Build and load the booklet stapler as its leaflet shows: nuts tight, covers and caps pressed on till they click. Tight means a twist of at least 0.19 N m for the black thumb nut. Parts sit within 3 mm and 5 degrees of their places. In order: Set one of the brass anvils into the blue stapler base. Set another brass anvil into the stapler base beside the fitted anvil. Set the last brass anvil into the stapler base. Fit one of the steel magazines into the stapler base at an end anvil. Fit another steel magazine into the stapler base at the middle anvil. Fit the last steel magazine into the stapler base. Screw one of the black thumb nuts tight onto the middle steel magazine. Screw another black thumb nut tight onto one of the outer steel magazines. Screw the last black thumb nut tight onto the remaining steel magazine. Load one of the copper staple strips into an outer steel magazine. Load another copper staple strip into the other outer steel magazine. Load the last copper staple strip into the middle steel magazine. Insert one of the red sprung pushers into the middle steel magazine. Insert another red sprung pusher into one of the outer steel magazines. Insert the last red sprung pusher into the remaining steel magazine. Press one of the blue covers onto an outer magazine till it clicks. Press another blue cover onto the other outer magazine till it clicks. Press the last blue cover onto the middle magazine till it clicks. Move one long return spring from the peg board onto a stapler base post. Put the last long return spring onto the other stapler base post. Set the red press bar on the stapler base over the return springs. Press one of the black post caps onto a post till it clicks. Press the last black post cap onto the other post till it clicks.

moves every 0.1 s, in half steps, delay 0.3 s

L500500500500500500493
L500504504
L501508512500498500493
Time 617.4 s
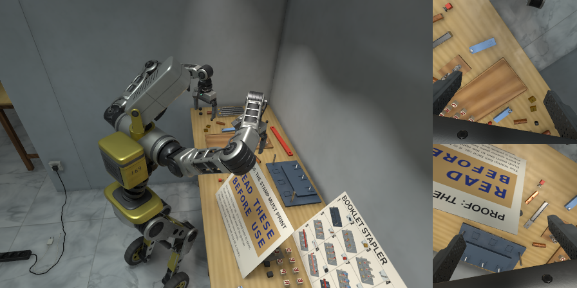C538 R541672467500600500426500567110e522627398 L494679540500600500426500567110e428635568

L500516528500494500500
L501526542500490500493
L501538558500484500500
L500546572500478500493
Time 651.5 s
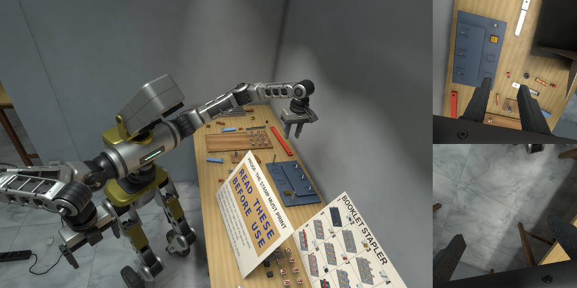C538 R425672350500600500568500573110e357627370 L585661471501600499402500483035e537637516

L500500500
B499500499
B494500492
B483500478
L497498500 B471501461
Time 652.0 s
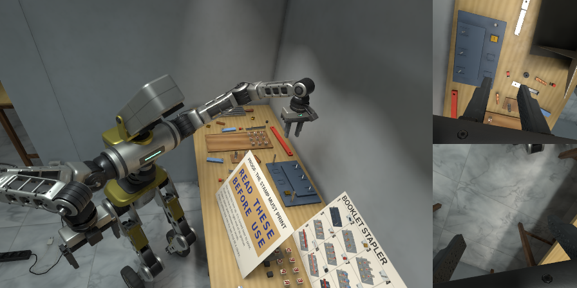C538 R425672350500600500568500573110e357627370 L585660471500600499401500483035e537636516

R494498502 B460502448
L497498500 B453503439
R497500503 B449503433
L500500500 B449503432
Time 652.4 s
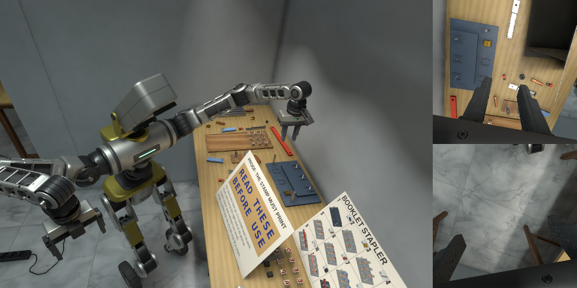C538 R409672356500600500574500567110e346627379 L579660464500600499400500491035e535636513

B451503435
B457503442
B465502452
R504500498 B475501466
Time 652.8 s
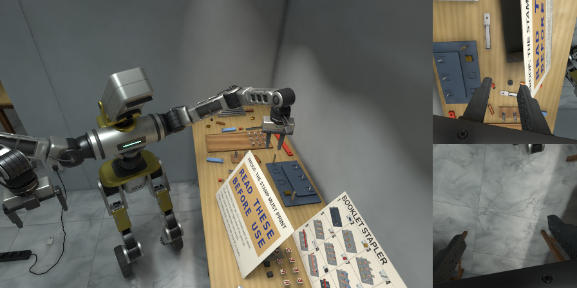C538 R372672379500600500586500551110e315627413 L560660449500600499401500512035e527636506

L503502499 B487500482
R505500496 L503502502 B495500499
B493500514
B485500527
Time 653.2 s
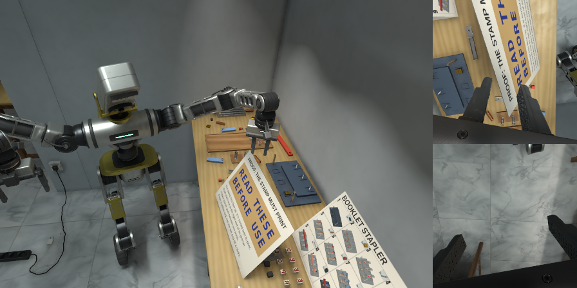C538 R351672397501600500592500539110e298627442 L547660442500600499403501525035e521636502

B475499540
L499498504 B467498551
R502500501 B461498560
L500498503500498500500 B458498567
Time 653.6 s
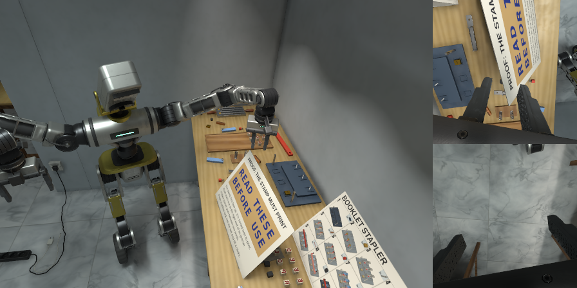C538 R356672398500600500590500544110e299627442 L549660455500600499402500519035e520636511

B456497572
L500500503 B455497573
B456497571
B460497566
